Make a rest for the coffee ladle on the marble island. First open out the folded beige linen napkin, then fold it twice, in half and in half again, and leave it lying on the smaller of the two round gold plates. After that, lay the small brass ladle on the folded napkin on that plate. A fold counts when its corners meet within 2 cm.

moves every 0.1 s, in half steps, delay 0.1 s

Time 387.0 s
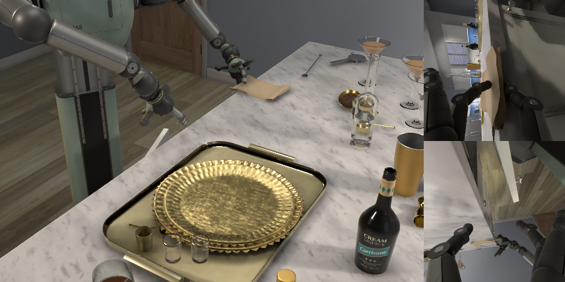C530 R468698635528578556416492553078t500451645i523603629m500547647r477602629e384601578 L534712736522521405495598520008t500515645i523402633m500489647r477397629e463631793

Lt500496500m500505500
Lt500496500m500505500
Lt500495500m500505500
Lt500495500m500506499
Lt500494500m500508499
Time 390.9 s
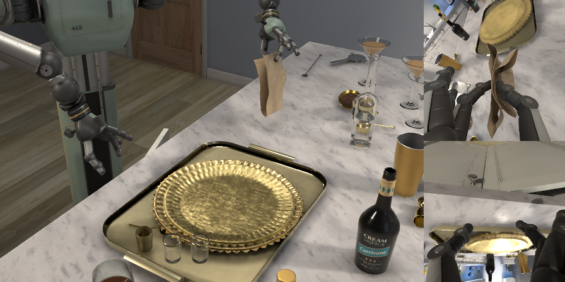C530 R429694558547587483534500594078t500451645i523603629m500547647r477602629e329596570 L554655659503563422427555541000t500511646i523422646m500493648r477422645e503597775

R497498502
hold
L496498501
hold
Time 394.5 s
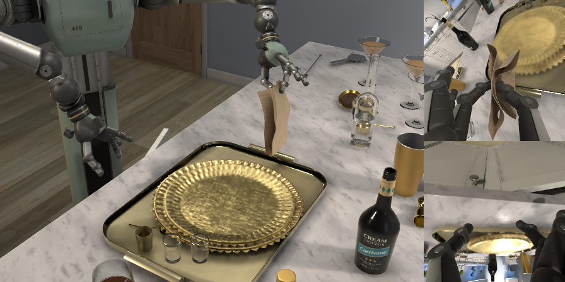C530 R429694558547587483535500594078t500451645i523603629m500547647r477602629e329596570 L551655591513563423421554530000t500511646i523423646m500493648r477422645e533616721

L487510396500492500500t500484493m500526487
L488504395499492498500t500482491m500529484
L487506396500492497500t500480490m500531481
L487506396500492500500t500478488m500534478
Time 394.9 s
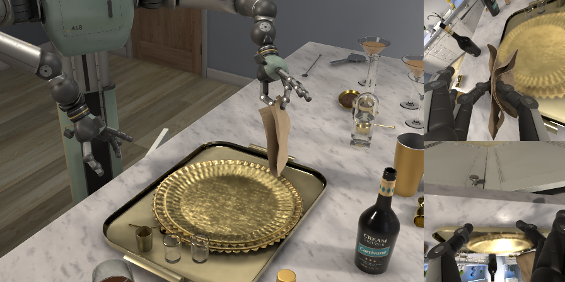C530 R429694559547587483535500594078t500451645i523603629m500547647r477602629e329596570 L549657568518563424420554526000t500511646i523423646m500493648r477422645e533621697

L487506393500492500500t500476487m500537476
L488508395499492498500e466496389
L488506395499492498500
L488506400499492498500
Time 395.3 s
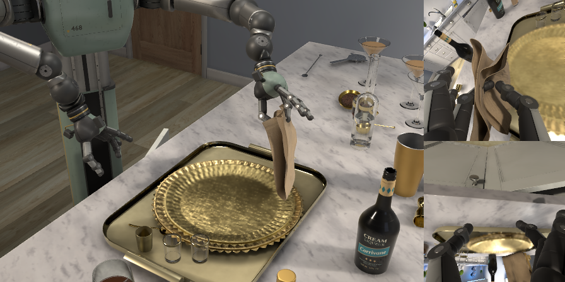C530 R429694558547587483535500594078t500451645i523603629m500547647r477602629e329596570 L547659544522563425418554521000t500511646i523423646m500493648r477422645e526620673

L471518411500494500500
R498498501 L453532430498494501500
L432544469500496503500
L420554505501498504500t500478489m500534479
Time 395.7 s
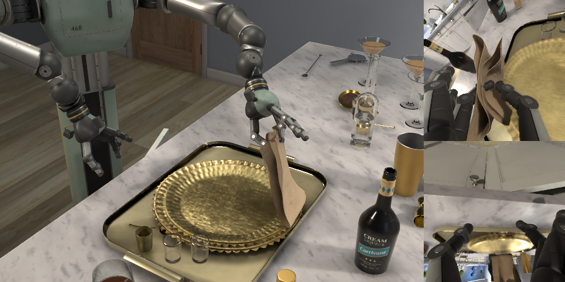C530 R429694558547587483535500594078t500451645i523603629m500547647r477602629e329596570 L538666529524564427417553519000t500511646i523423646m500493648r477422645e516623658

L416556523499498506500t500484493i500501500m500525487r500501500e500536510
L420554525499500506500t500487495m500521490
L429548520501502507500
L443542515502500506500t500487494i500499500r500499500
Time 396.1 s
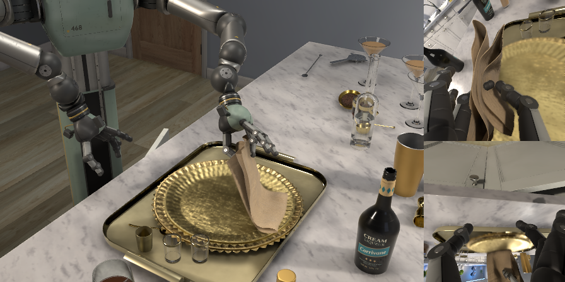C530 R429694559547587483535500594078t500451645i523603629m500547647r477602629e329596570 L521678533521565427415549519000t500511646i523424646m500493648r477424646e517631661

L447538514502500506500
L447536514502500509500
L448534515502500509500
L450534514501500507500
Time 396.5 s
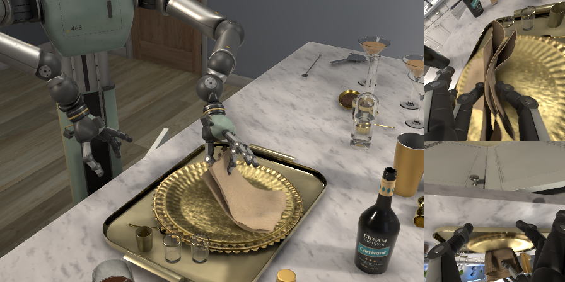C530 R429694558547587483535500594078t500451645i523603629m500547647r477602629e329596570 L509687536518567428412544519000t500511646i523422646m500493648r477422646e516636662

L454530513501500507500i500500499e492514496
L465524510502500506500
L479512506
hold
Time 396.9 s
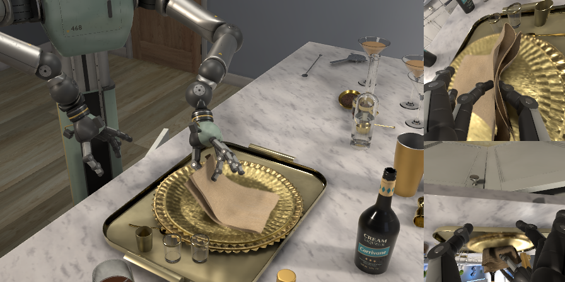C530 R429694558547587483535500594078t500451645i523603629m500547647r477602629e329596570 L502693537515568429411540519000t500511646i523423645m500493648r477422646e515639662

hold
hold
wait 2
L502498503
hold
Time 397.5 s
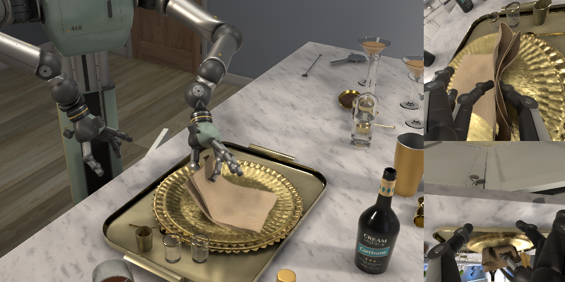C530 R429694558547587483535500594078t500451645i523603629m500547647r477602629e329596570 L502693537515568429411540520000t500511646i523423645m500493648r477422646e515639662

hold
hold
L489510506498500494500
L479522506497500490500
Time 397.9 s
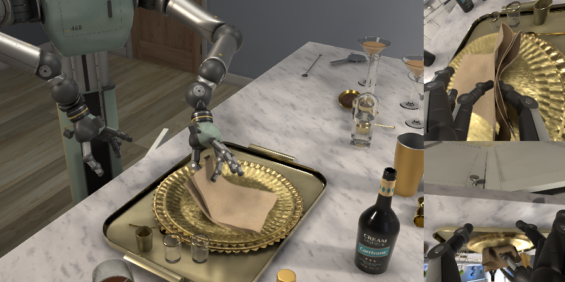C530 R429694558547587483535500594078t500451645i523603629m500547647r477602629e329596570 L502694538516568428411542519000t500511646i523422645m500493648r477422646e515640662

L475528507496500488500
L477528506496500485500
L481528508497500487500
L484524505497500490500
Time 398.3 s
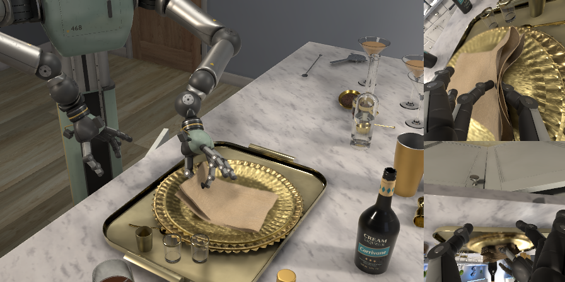C530 R429694558547587483535500594078t500451645i523603629m500547647r477602629e329596570 L497700539523564427416551519000t500511646i523422645m500493648r477422646e513643662

L492512503
hold
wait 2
Lt500489495i500497499m500518491r500498498
Lt500496497i500490495m500508495r500488493
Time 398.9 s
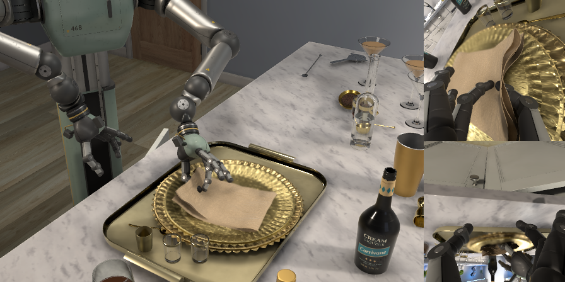C530 R429694558547587483535500594078t500451645i523603629m500547647r477602629e329596570 L496702539524563426417553518001t500511646i523422645m500493648r477422645e512644662

Lt500504499i500482490m500496498r500481488
Lt500507499m500492498r500483489
Lt500507500i500487491m500491499r500488492
Li500490492r500493495
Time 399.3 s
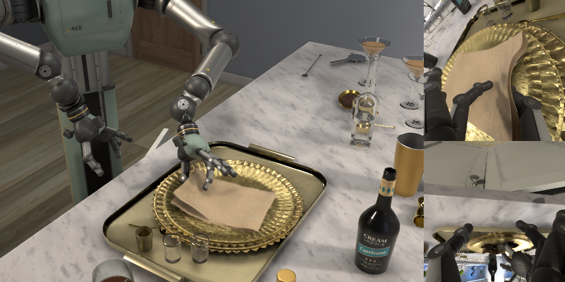C530 R429694558547587483535500594078t500451645i523603629m500547647r477602629e329596570 L496702539524563426417553518011t500516645i523404635m500487646r477403634e512644662

Lt500502500m500497500r500495496
Lr500496497
L498498504
Lr500499499
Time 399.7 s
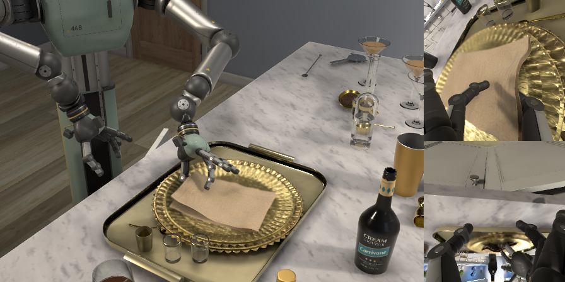C530 R429694558547587483535500594078t500451645i523603629m500547647r477602629e329596570 L496702539524563426417553518016t500518645i523398629m500484646r477397629e512644662

L497500505501500502500
L492498506503500508500
L488498507504500515500
L485500510503500520500
